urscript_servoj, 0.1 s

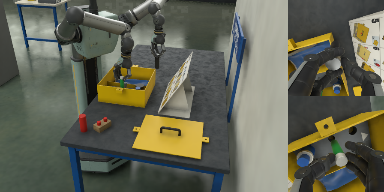R joints 125 14 -118 104 -68 37 -24, 460 -68 172, -15 -6 -99, -93 -33 17, 17, tips 0 -9 144, 23 26 146, 0 25 146, -23 26 146. L joints 144 48 -126 125 -76 31 -4, 428 255 238, 1 -1 -100, 96 27 1, 24, tips 0 17 144, 23 6 142, 0 -25 147, -23 8 142. Torso joints 667. Base. Camera 1702 -969 912, -66 57 -49, 65 76 1
servoj([2.1815, 0.2525, -2.0640, 1.8202, -1.1928, 0.6407, -0.4227]) # right
rq_move(221) # right
set_thumb([0.000, -0.009, 0.144]) # right
set_index([0.023, 0.026, 0.146]) # right
set_middle([0.000, 0.025, 0.146]) # right
set_ring([-0.023, 0.026, 0.146]) # right
servoj([2.5168, 0.8404, -2.1908, 2.1856, -1.3340, 0.5488, -0.0784]) # left
rq_move(207) # left
set_thumb([0.000, 0.017, 0.144]) # left
set_index([0.023, 0.006, 0.142]) # left
set_middle([0.000, -0.025, 0.147]) # left
set_ring([-0.023, 0.008, 0.142]) # left
set_torso([0.667])
set_base([0.000, 0.000, 0.0000])

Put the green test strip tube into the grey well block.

servoj([2.1467, 0.2517, -2.0727, 1.8270, -1.1746, 0.5995, -0.4103]) # right
rq_move(250) # right
set_thumb([0.000, 0.003, 0.137]) # right
set_index([0.023, 0.026, 0.147]) # right
set_middle([0.000, 0.008, 0.141]) # right
rq_move(237) # left
set_thumb([0.000, 0.004, 0.139]) # left
set_middle([0.000, -0.003, 0.139]) # left
set_base([0.000, 0.000, -0.0002])
